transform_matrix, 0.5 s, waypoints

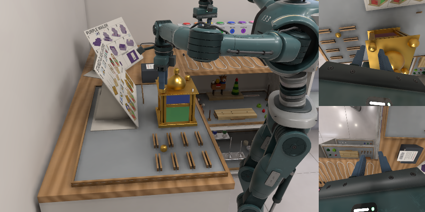R 381 -325 284, 0 0 -100, 82 57 0, 34. L 468 171 202, 1 0 -100, 1 -100 0, 36. Base. Camera 206 1215 665, 23 -86 -46, -97 -25 -1
right matrix: -0.569 0.822 -0.004 0.381 0.822 0.569 0.001 -0.325 0.003 -0.003 -1.000 0.284; gripper: 0.034
left matrix: 1.000 0.013 0.007 0.468 0.013 -1.000 -0.002 0.171 0.007 0.002 -1.000 0.202; gripper: 0.036
base: 0.000 0.000 0.000

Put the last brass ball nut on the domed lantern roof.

right matrix: -0.562 0.827 -0.002 0.381 0.827 0.562 -0.003 -0.325 -0.002 -0.004 -1.000 0.284
left matrix: 0.870 0.493 0.003 0.453 0.493 -0.870 -0.004 0.229 0.001 0.005 -1.000 0.232
